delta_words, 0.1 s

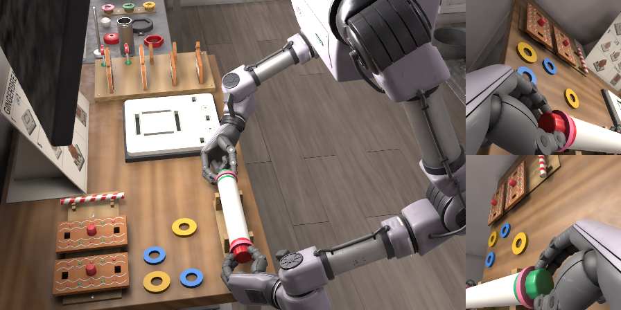R -21 1009 1234, 27 21 -94, -85 51 -13, 28, tips 5 25 124, 22 66 124, 5 70 125, -12 41 58, -27 38 53. L 23 1009 956, -6 24 97, 93 -35 14, 26, tips 24 -27 124, 22 -69 125, 5 -68 126, -12 -41 57, -27 -39 52. Base. Camera 1926, 0 61 79, 100 0 0

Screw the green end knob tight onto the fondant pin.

R right 3 down 2 near 1 tipaway 1 ccw 1 tipright 8 close 15t519544480i499483495m500478491r500500500l500500500 L right 1 away 3 tipnear 1 tipleft 7 close 17t492461482i498523493m500521490r500499499l500499499
